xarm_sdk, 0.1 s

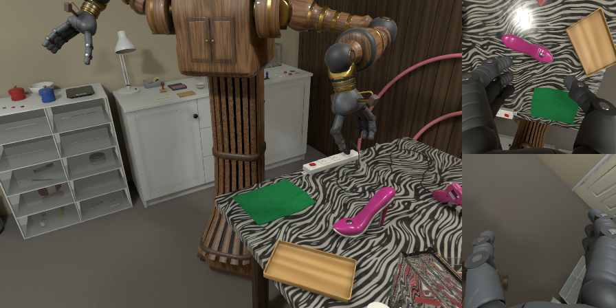R 467 -381 1323, 64 -23 -73, -2 -96 29, 126, tips 0 -75 145, 23 74 147, 0 74 147, -23 74 147. L 435 536 1090, 7 26 -96, 76 -64 -11, 72, tips 0 46 145, 23 -44 147, 0 -44 147, -23 -44 147. Camera 1367 510 1520, -83 -31 -47, -33 94 -5
right.set_servo_cartesian([466.7, -381.4, 1323.2, 158.6, -38.2, 12.3])
right.set_gripper_position(850)
right.move_thumb(0.0, -75.3, 145.1)
right.move_index(23.0, 73.6, 146.7)
right.move_middle(0.0, 73.6, 146.7)
right.move_ring(-23.0, 73.6, 146.7)
left.set_servo_cartesian([434.5, 536.4, 1090.1, -173.4, -14.1, 48.5])
left.set_gripper_position(485)
left.move_thumb(0.0, 45.6, 145.2)
left.move_index(23.0, -44.1, 146.6)
left.move_middle(0.0, -44.1, 146.6)
left.move_ring(-23.0, -44.1, 146.6)

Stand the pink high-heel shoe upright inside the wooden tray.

right.set_servo_cartesian([466.8, -381.2, 1323.4, 158.6, -38.2, 12.3])
left.set_servo_cartesian([427.6, 543.6, 1055.9, -175.3, -17.9, 57.5])
left.set_gripper_position(536)
left.move_thumb(0.0, 49.4, 145.5)
left.move_index(23.0, -47.8, 146.5)
left.move_middle(0.0, -47.8, 146.5)
left.move_ring(-23.0, -47.8, 146.5)
